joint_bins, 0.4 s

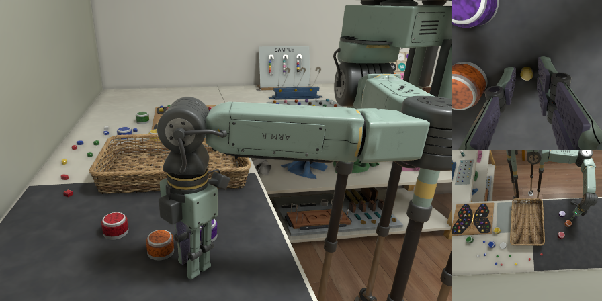R joints -67 92 89 97 88 91 129, 729 174 23, 0 0 -100, -38 93 0, 27. Torso joints 610. Base. Camera 868 635 437, -37 -84 -40, -92 40 0

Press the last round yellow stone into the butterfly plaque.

128 128 128 128 128 128 128 0 128 128 128 128
